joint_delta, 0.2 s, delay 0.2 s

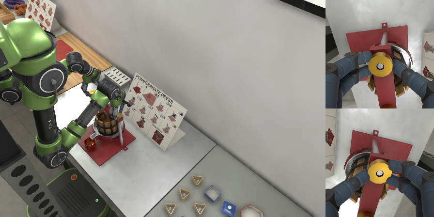R joints -2 -17 134 8 -83 168, 376 -199 289, -9 -2 -100, -96 -27 9, 22, tips 0 -22 144, 12 19 146, -12 15 146. L joints -36 -6 124 -11 -84 -163, 389 21 287, -8 3 -100, 95 -29 -9, 26, tips 0 25 144, 12 -19 146, -12 -18 146. Torso joints 825. Base. Camera -143 -861 1291, 53 39 -75, 65 -76 6

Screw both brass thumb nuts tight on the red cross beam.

R501500502496498503485t500527487i500478491m500480491 L473514487377436709499t500498500i500503499m500502499 B500500500
